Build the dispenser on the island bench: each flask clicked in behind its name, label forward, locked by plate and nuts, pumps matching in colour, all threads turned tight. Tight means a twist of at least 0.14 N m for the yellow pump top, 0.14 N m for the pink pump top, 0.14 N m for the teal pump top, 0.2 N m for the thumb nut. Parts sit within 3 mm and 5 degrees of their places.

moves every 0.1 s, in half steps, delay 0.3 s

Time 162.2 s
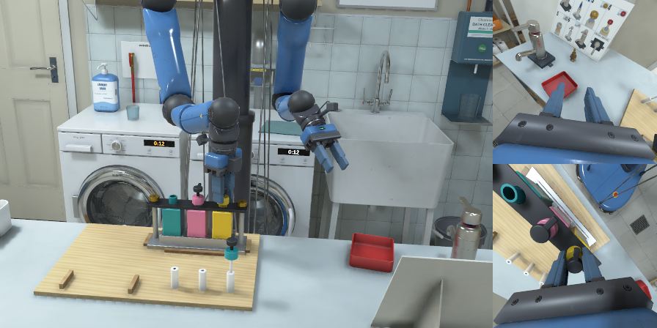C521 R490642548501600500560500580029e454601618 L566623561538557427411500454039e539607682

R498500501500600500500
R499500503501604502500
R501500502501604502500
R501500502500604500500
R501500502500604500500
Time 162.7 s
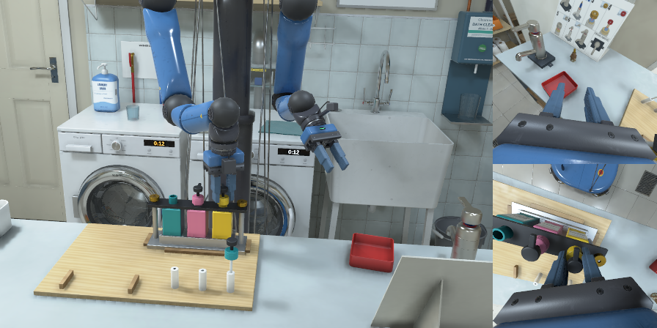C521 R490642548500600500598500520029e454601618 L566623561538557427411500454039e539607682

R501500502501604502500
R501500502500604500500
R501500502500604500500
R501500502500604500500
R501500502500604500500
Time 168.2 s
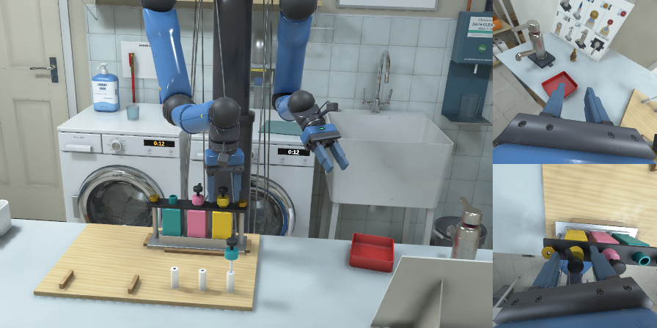C521 R490642548500600500403500475056e454601618 L566623561538557427411500454039e539607682

R500500500500500500460
R501500502500500500460
R501498502500502500460
hold
R500500500499500498460
R500500500499498498470
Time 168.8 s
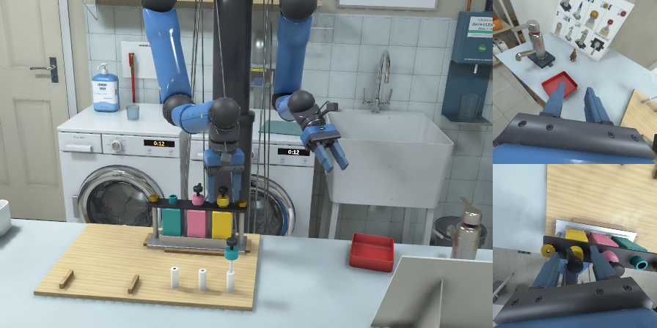C521 R490642548500600500404500474051e454601618 L566623561538557427411500454039e539607682

hold
hold
R500500500500520500500
R500502500500552500500
R500502500502580499500
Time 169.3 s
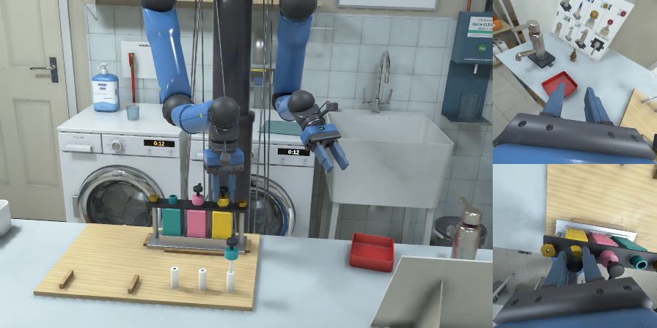C521 R490642549500600500404500473029e454602618 L566623561538557427411500454039e539607682

R500502500500596500500
R500502500500604500500
R500502500500608500500
R500502500500610500500
R500502500500608500500
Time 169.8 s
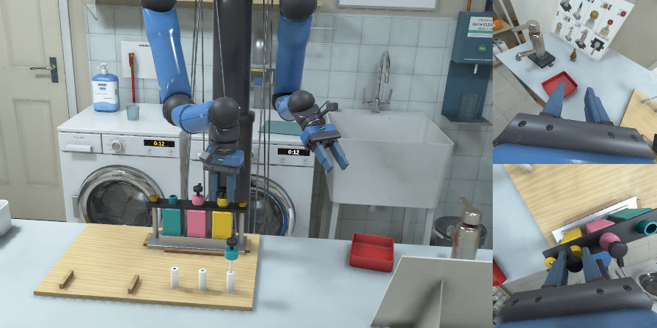C521 R490642549500600500407500537029e454601618 L566623561538557427411500454039e539607682

R500502500500608500500
R500502500500608500500
R500502500500608500500
R500502500500608500500
R500502500500608500500
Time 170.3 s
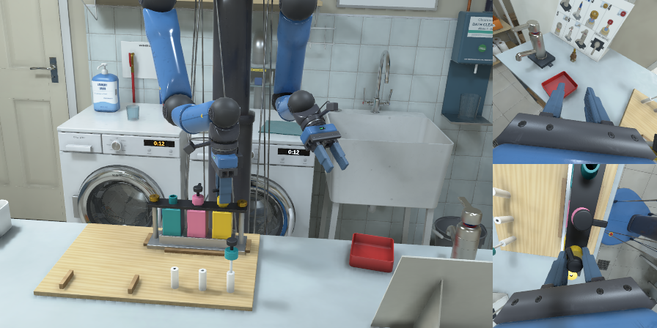C521 R490643548500600500485500599029e454601618 L566623561538557427411500454039e539607682

R500502500500608500500
R500502500500608500500
R500502500500608500500
R500502500500602500500
R500502500500592500500
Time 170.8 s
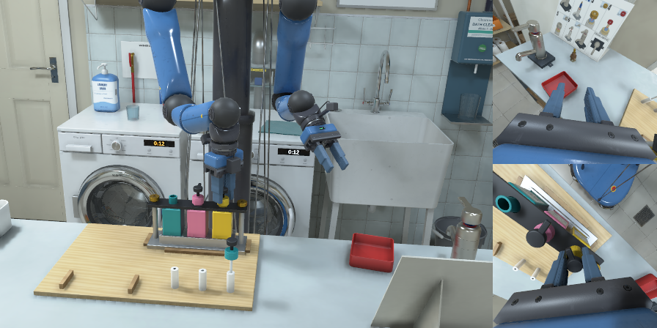C521 R490643548500600500577500564029e454601618 L566623561538557427411500454039e539607682

R500502500500572500500
R501502502500550500500
R501502502500538500500
R501502502500536500500
R501502502500534500500
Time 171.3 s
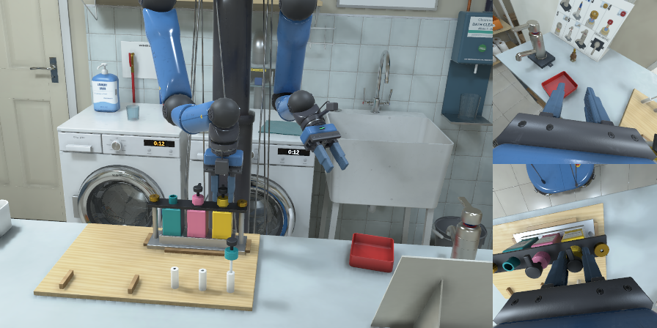C521 R490643548500600500599500484029e454601618 L566623561538557427411500454039e539607682

R500502500500534500500
R500502500500528500500
R500500500500516500500
hold
hold
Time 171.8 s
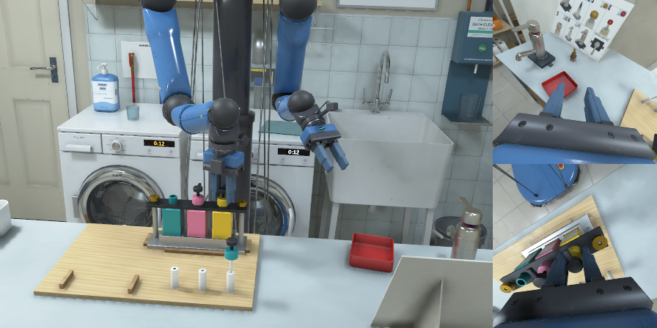C521 R490643549500600500590500457030e454601618 L566623561538557427411500454039e539607682

R500500500500504500519
hold
hold
hold
hold
hold
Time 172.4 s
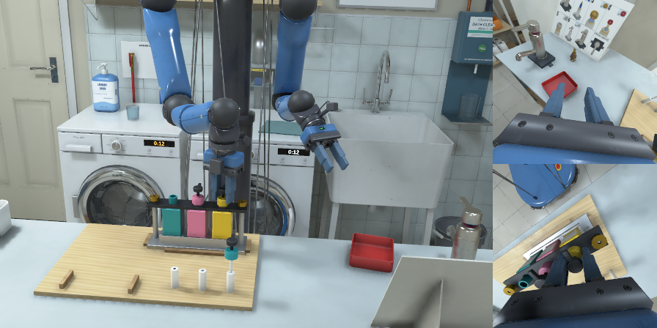C521 R490643549500600500590500456029e454601618 L566623561538557427411500454039e539607682

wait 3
R501498502
R500494500
R500490500495500498500
R501480497490498495500
R503468497484494493500
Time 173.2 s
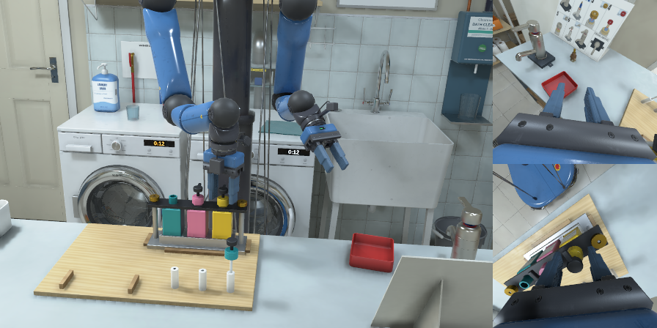C521 R490643549500600500589500454048e454601618 L566623561538557427411500454039e539607682

R502458493479484495500
R501454491474470499500
R502456484474456504500
R503466475474442510500
R506476466473432519500
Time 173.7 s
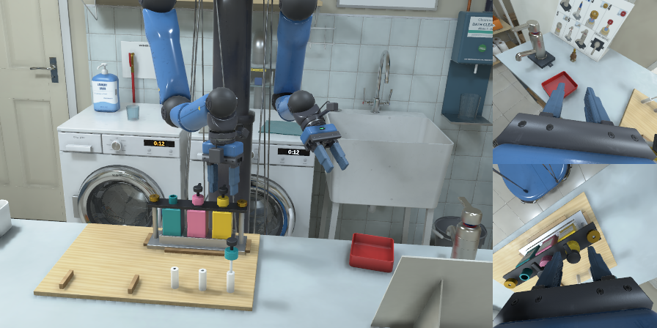C521 R490636548504599489591491460048e452603621 L566623561538557427411500454039e539607682

R507486457473426525500
R508492450475424531500
R509496445477426535500
R509496445476426537500
R508496443476426539500
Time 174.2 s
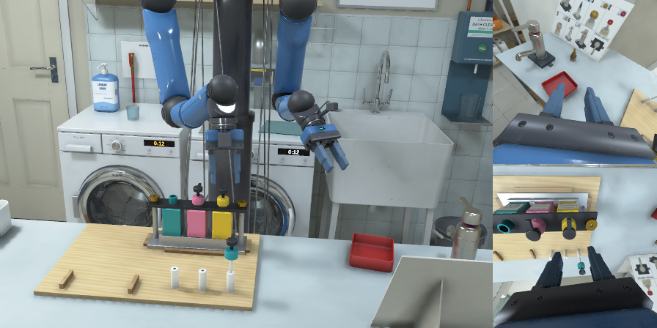C521 R492627538505593465597504525048e453604623 L566623561538557427411500454039e539607682

R508496443478428543500
R506496444477432545500
R509496445478432549500
R509498445479434551500
R509496445480436553500
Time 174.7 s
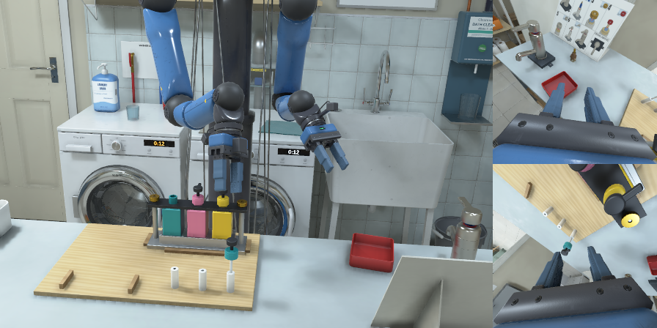C521 R494627523502585448550545574048e456601619 L566623561538557427411500454039e539607682

R508496448481438557500
R507502452482440558500
R505508457481442561500
R503518469481444563500
R503526480483446562500
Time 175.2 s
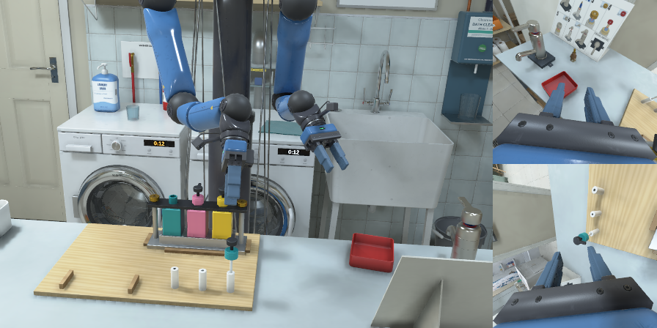C521 R496626509498575434481565574048e458599615 L566623561538557427411500454039e539607682

R502534489484450564500
R500540494485454566500
R499538498484460560500
R500530500487468550500
R500524500491478538500
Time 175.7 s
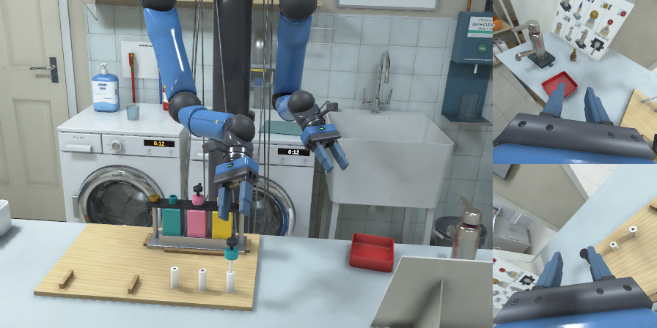C521 R497632501496561421416541536048e459599616 L566623561538557427411500454039e539607682

R500516500494486524500
R500508500499492513500
hold
hold
hold
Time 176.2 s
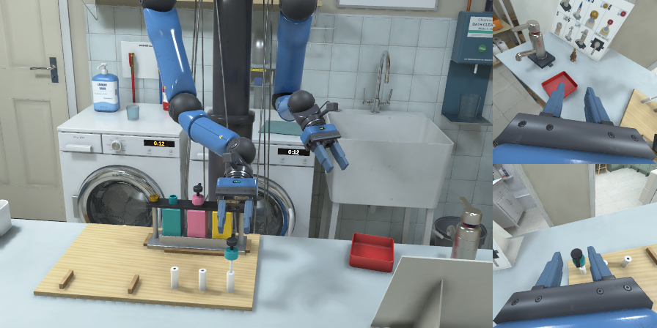C521 R498640500494550414400503508048e458600618 L566623561538557427411500454039e539607682

R498506494
R498516488
R497528482
R498536477498502501500
R498538477
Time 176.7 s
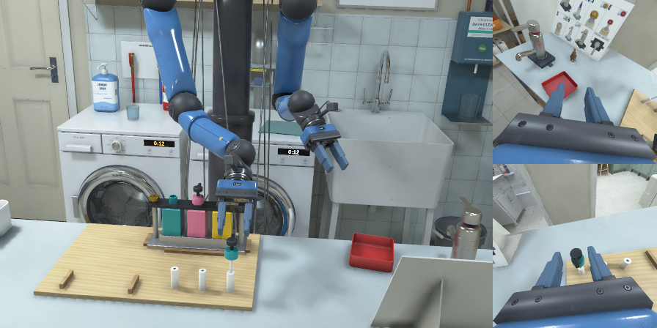C521 R497641499494550414400501507048e459600617 L566623561538557427411500454039e539607682

R498532484
R499522492
R499512498
R500504500
hold
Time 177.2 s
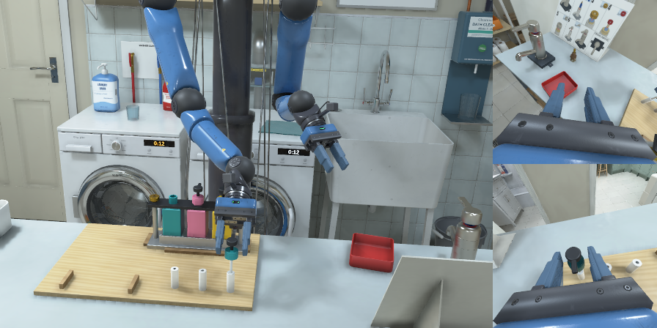C521 R497650494493549413400500508048e462595610 L566623561538557427411500454039e539607682

hold
R500500500500500500460
R500500500500500500460
R500498500500500500460
R500498500
R500500500500500500460
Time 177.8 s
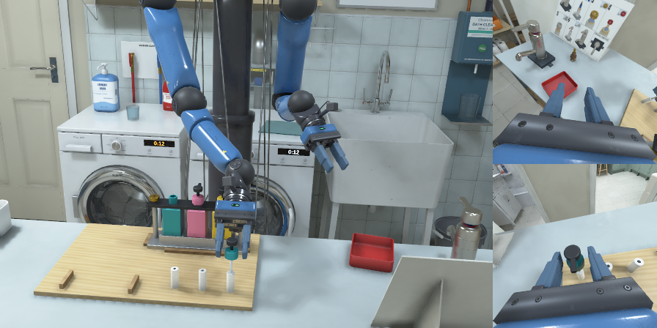C521 R497651494493549413400500508048e462594609 L566623561538557427411500454039e539607682

hold
R500498500
R500494500
R499484498503500501500
R499468498
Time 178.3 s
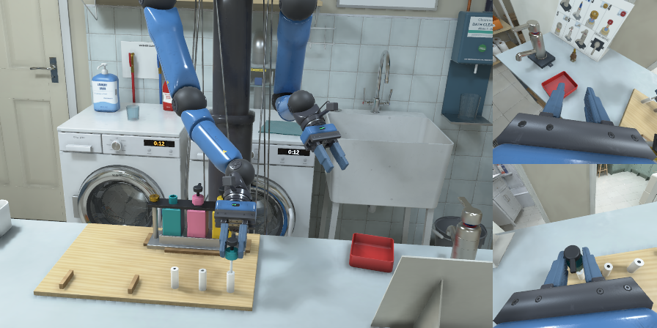C521 R497651494493549413400500508030e462594609 L566623561538557427411500454039e539607682

R500452500
R499436503
R498424505
R492422512
R483424522
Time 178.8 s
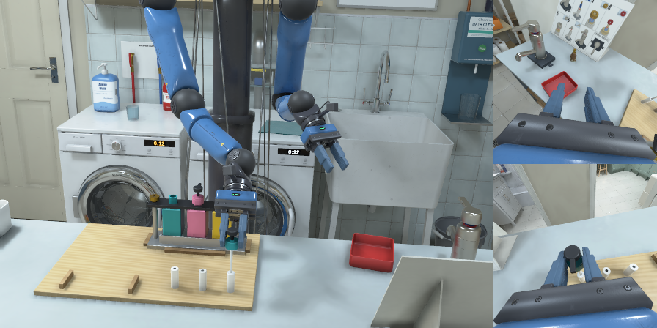C521 R497643493493550414400500508030e461595611 L566623561538557427411500454039e539607682

R472426534
R463432549
R457444560
R451458566498502501500
R446472570
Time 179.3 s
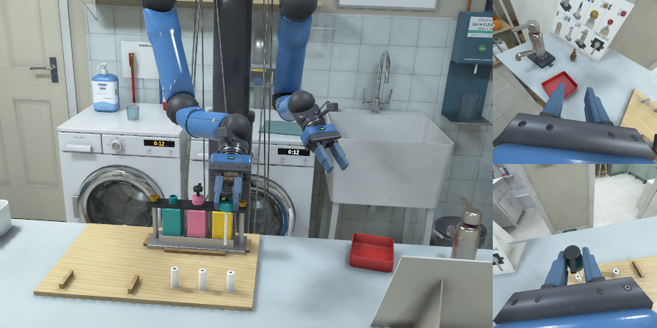C521 R492622500493551414400500508030e457601618 L566623561538557427411500454039e539607682

R443486574500502500500
R440494577
R440500579
R441502581
R440502579
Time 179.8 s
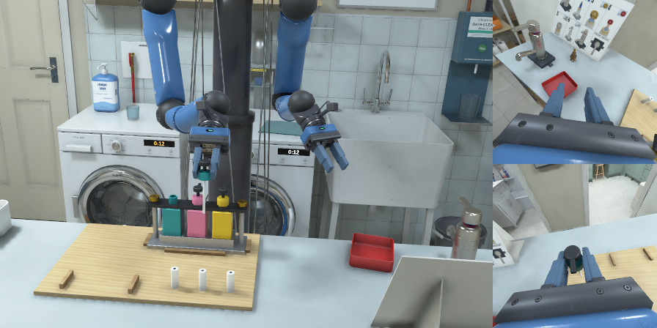C521 R476613522493550414400500508030e444610638 L566623561538557427411500454039e539607682

R443502575500502500500
R447504570
R459506554
R471506537
R484506519
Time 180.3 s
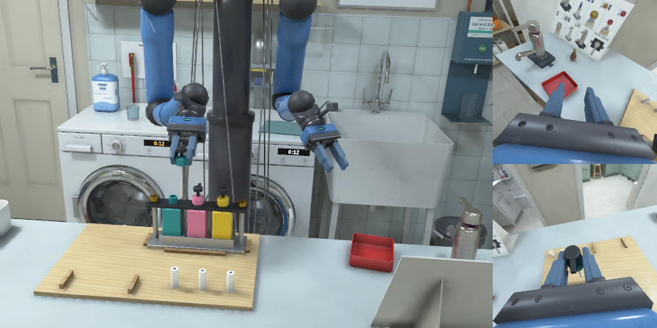C521 R462613541493550414400500508030e434613656 L566623561538557427411500454039e539607682

R494506507
hold
hold
hold
hold
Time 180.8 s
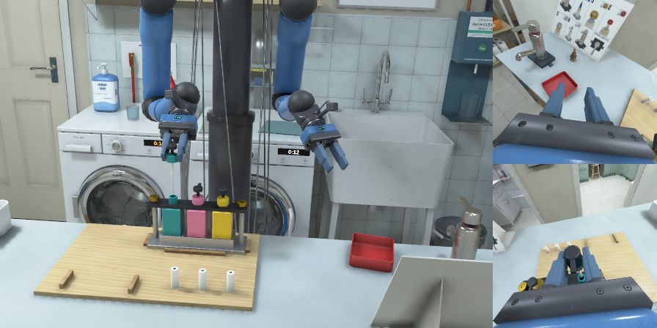C521 R457615548492550414400500509030e429612667 L566623561538557427411500454039e539607682

R500506500
R499514498501498497500
R499526498503498497500
R499540498
R499556498504500500500
R499568498504500500500
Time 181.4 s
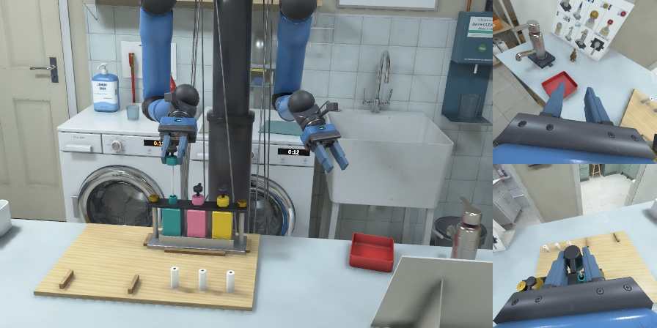C521 R457618548494551414400501508030e429612668 L566623561538557427411500454039e539607682

R501570497504500499500
R502564499504500499500
R500544500504500500500
R500524500
R500508500
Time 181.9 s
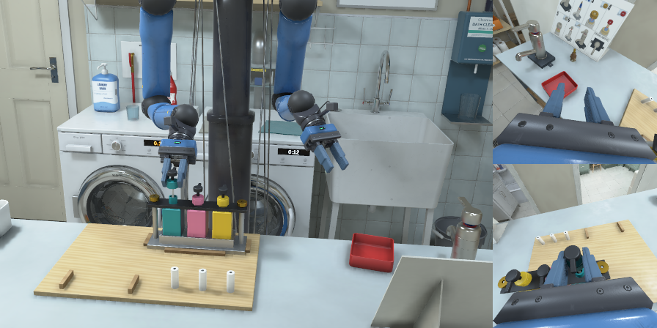C521 R457634547494554416400501508030e428612669 L566623561538557427411500454039e539607682

hold
hold
R501502502
R501506502
R499506503
R500504504
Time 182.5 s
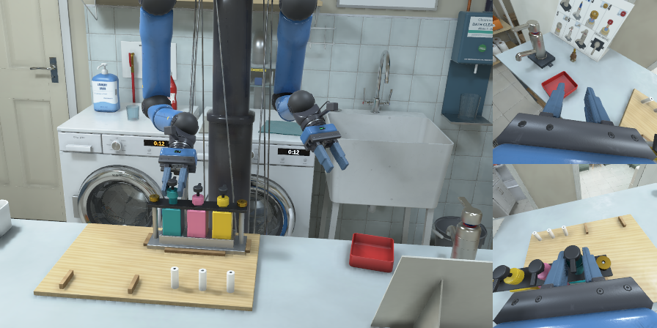C521 R457639547494555417400501508030e428612669 L566623561538557427411500454039e539607682

R500504506500500500500
R500504506
R500506506497500499500
R499502503496500500500
R500502500496500500500
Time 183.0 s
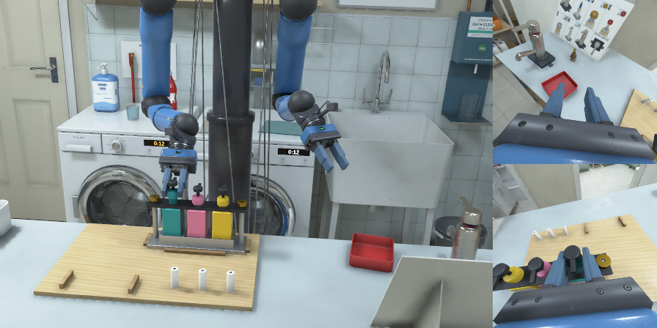C521 R457640548494555417400501508030e428612670 L566623561538557427411500454039e539607682

R500502500496500500500
R500500500496500501500
hold
hold
R500502500500500500518 L500500500500500500507
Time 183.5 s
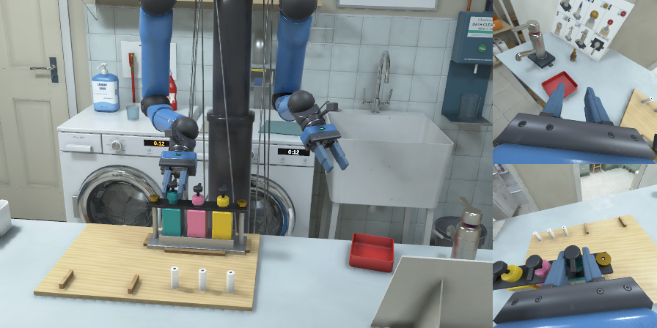C521 R457641548494551414400501508030e427612671 L566623561538557427411500454039e539607682

hold
R500502500 L493498498500496504500
L482494498499492513500
L462494495495484526500
R501498502 L440496493494474539500
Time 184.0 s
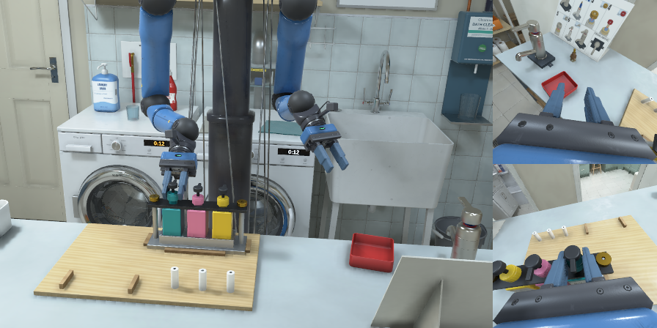C521 R457641548494551414400501508030e427612671 L566623561538558428412500453039e539607682

R499494503 L417498489494462556500
R500486504 L396502486494450567500
R501474508500502500500 L383504485494442573500
R498464511 L377504485495436575500
R491450516502506499500 L375504486498432574500
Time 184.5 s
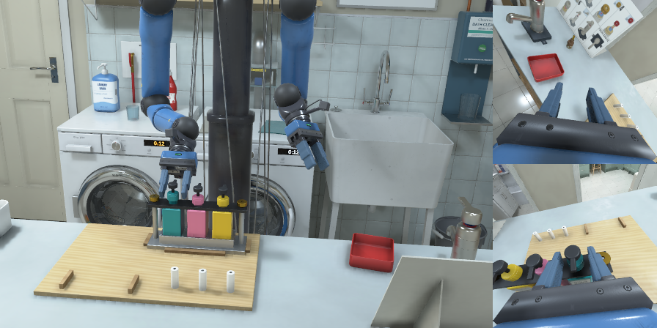C521 R457640549494551414400501508048e427611672 L550622559533567433432468434046e545609674

R484442519502510499500 L373504487502430572500
R467444521502514499500 L373504487503426569500
R447454525504518499500 L373504487506424564500
R425468529504522499500 L373504487510422560500
R408482533504524499500 L375502486514420559500
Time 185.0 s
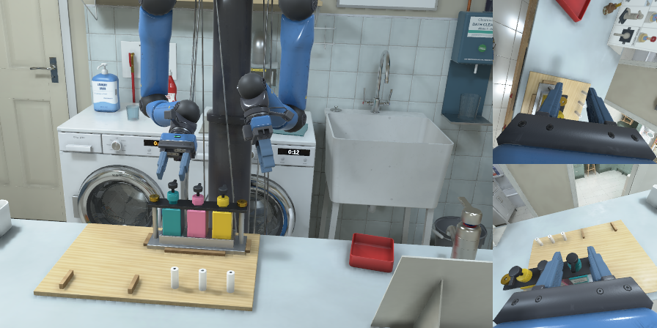C521 R453626554487552416401501515048e425611674 L512624555518585450525447419046e538613644

R396490536504524500500 L373502487517416556500
R390498538504524500500 L373502489519416550500
R388500539502524499500 L384506489520416546500
R391500540503526501500 L395514489522418541500
R397502538503524501500 L416526494525428531500
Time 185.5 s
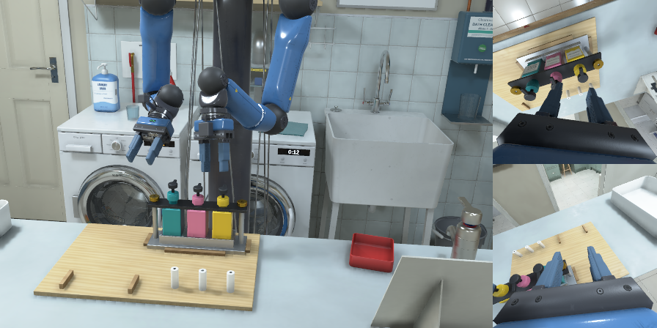C521 R430622562472556422406501534048e426609681 L481625552504594467589482458046e524609627

R406504534503522501500 L440536495525440520500
R423504528501520502500 L467544498523458508500
R441506520501516502500 L487550501522474500500
R463506514501510502500 L498546501518486495500
R479504508500506500500 L501534502512496493500
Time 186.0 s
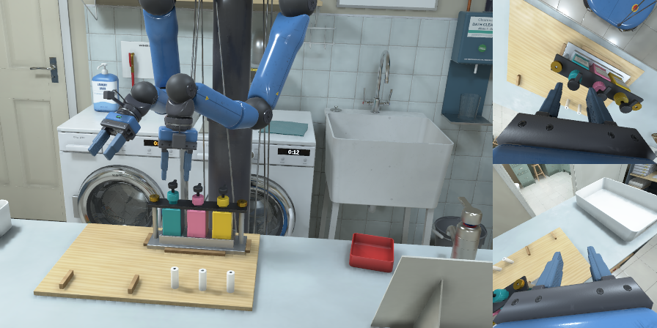C521 R402622572456557431416501554048e437607690 L458631551493599487597510523046e512601615

R491502504500504500500 L501524504508500493500
L501514502505500496500
hold
hold
L503500501
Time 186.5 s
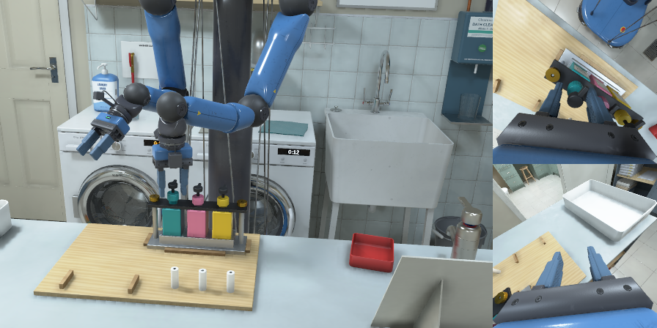C521 R395623575451557434420500560048e441607690 L457641551500600499595501533046e509598611

hold
hold
hold
L500500500499500498460
L500500500499500498460
L500498500500500500460
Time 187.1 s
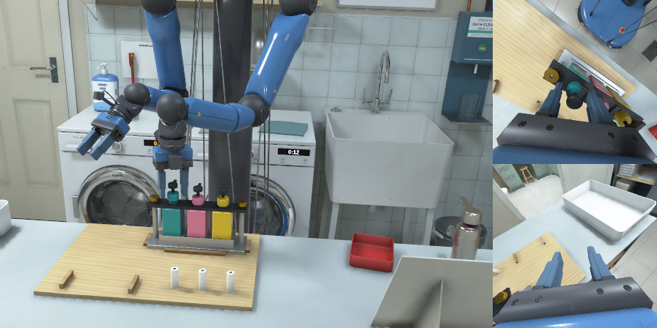C521 R395623575451557434420500560048e441607690 L457642551499600500595501533046e509598611

L500498500
hold
L500500500500500500468
hold
hold
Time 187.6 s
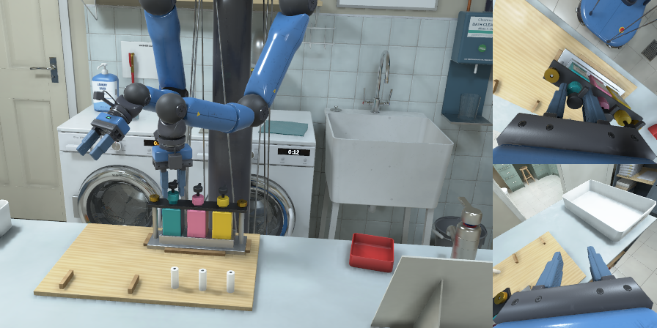C521 R395623575451557434420500560048e441607690 L457641551500600500595500533030e508598611

L500500500500520500500
L500502500502552499500
L500502500502580499500
L500502500500598500500
L500502500499606498500
L500502500499610498500
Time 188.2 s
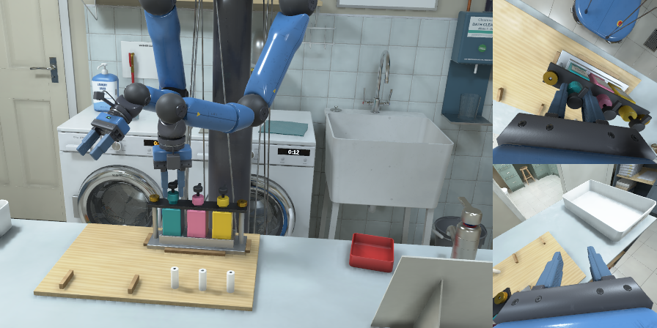C521 R395623575451557434420500560048e441607690 L457642551500600500599500515030e508598610

L500502500500610500500
L500502500500610500500
L499502498499610498500
L499502498499610498500
L499502498498610501500
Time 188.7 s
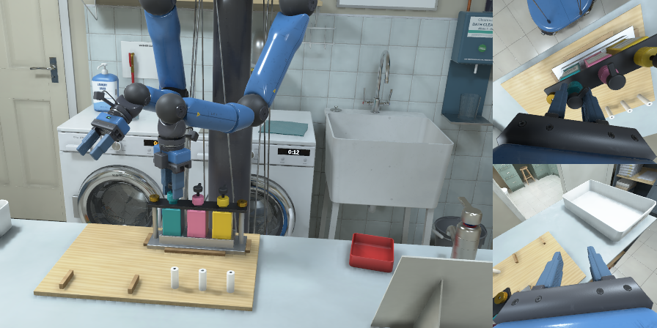C521 R395623575451557434420500560048e441607690 L457642551500600500566500425030e508598611

L499502498498608501500
L499502498500610500500
L499502498498610501500
L499502498498610501500
L499502498500610500500
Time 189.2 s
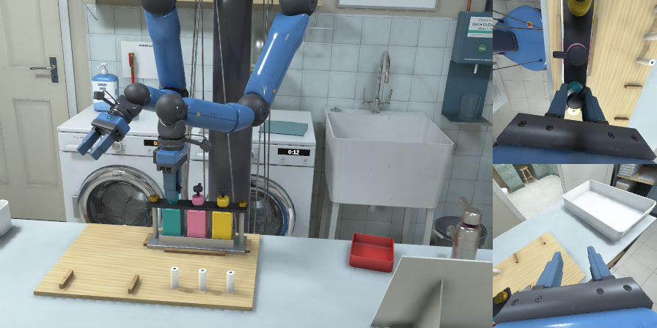C521 R395623575451557434420500560048e441607690 L457642551500600500458500409030e508598610

L499502498500610500500
L499502498500610500500
L499502498500602500500
L499502498501592502500
L499502498501566502500
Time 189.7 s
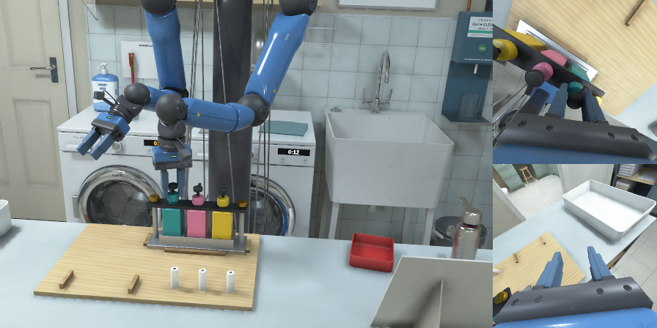C521 R395623575451557434420500560048e441607690 L457642551500600500400500491030e508598611

L499502498500530500500
hold
hold
L500500500500500500500
hold
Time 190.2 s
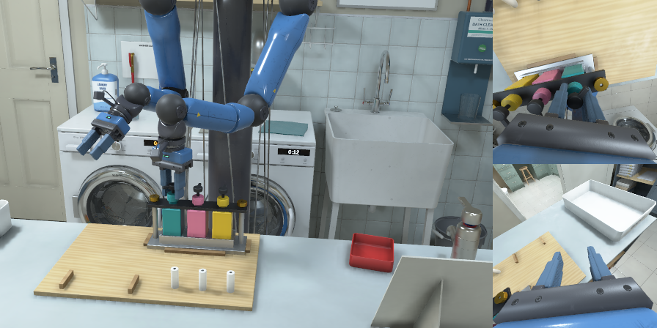C521 R395623575451557434420500560048e441607690 L457642551500600500412500548030e508598610

hold
hold
L499500498500500500526
hold
hold
hold
